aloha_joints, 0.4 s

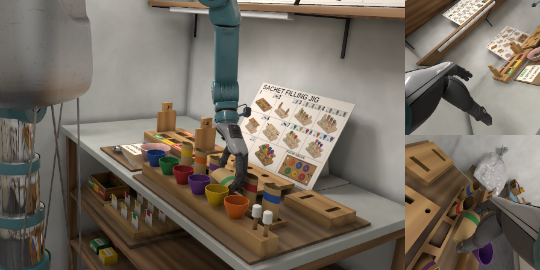R joints 28 93 -99 93 69 -45 157, 54 -612 94, 6 17 -98, -76 -63 -15, 80, tips 15 0 125, 21 95 126, 4 95 126. L joints 17 31 -28 97 81 -42 -50, 465 101 231, 27 -44 -86, -45 73 -51, 96, tips 15 12 123, 21 -106 124, 4 -106 125. Torso joints 522. Base. Camera -1029 -821 495, 93 25 -26, 28 -96 7
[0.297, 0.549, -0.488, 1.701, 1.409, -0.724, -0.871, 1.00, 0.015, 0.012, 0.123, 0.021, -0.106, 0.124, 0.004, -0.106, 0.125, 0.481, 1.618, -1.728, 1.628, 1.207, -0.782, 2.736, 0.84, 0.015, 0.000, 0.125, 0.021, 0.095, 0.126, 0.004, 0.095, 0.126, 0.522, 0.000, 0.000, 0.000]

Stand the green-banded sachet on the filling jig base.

[0.299, 0.548, -0.488, 1.700, 1.408, -0.725, -0.870, 1.00, 0.015, 0.012, 0.123, 0.021, -0.106, 0.124, 0.004, -0.106, 0.125, 0.548, 1.719, -1.588, 1.777, 1.240, -1.027, 2.670, 0.68, 0.015, 0.004, 0.126, 0.021, 0.090, 0.127, 0.004, 0.095, 0.126, 0.522, 0.000, 0.000, 0.000]
